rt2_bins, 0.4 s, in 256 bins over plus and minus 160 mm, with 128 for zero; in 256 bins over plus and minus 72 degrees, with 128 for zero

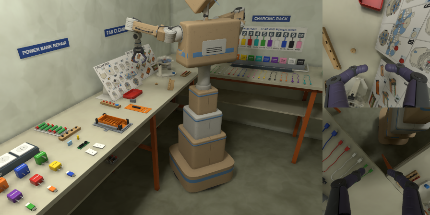R 311 -279 1047, 0 0 -100, 1 100 0, 52, tips 0 -35 146, 0 34 147. L 393 421 1048, 1 -2 -100, 52 86 -1, 36, tips 0 27 130, 0 -25 130. Base. Camera -1486 877 1587, 84 -29 -46, -34 -94 -4

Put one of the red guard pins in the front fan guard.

0 128 130 129 128 128 128 150 128 128 128 128 128 128 128 130 128 128 128 128 182 128 128 128 128 128 128 102 188 148
